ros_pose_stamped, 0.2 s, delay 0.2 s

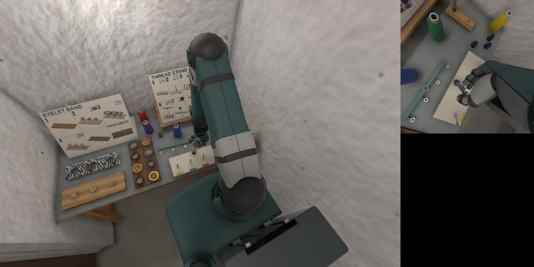R 435 -32 153, 20 57 -80, -27 -75 -60, 26, tips 15 26 124, 21 67 125, 4 67 125. Base. Camera 1 143 1021, 46 -23 -86, -44 -90 0
pose: {position: {x: 0.4347, y: -0.0317, z: 0.1534}, orientation: {x: -0.935, y: 0.160, z: -0.052, w: 0.313}}
gripper: {position: 0.0262}
thumb: {thumb_x: 0.0152, thumb_y: 0.0262, thumb_z: 0.1242}
index: {index_x: 0.0211, index_y: 0.0674, index_z: 0.1254}
middle: {middle_x: 0.0042, middle_y: 0.0672, middle_z: 0.1253}
base: {forward: 0.0000, left: 0.0000, turn_left: 0.000}

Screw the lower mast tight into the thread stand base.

pose: {position: {x: 0.4369, y: -0.0312, z: 0.1530}, orientation: {x: -0.903, y: -0.291, z: 0.096, w: 0.300}}
gripper: {position: 0.0253}
thumb: {thumb_x: 0.0147, thumb_y: 0.0265, thumb_z: 0.1241}
index: {index_x: 0.0211, index_y: 0.0675, index_z: 0.1254}
middle: {middle_x: 0.0042, middle_y: 0.0674, middle_z: 0.1253}
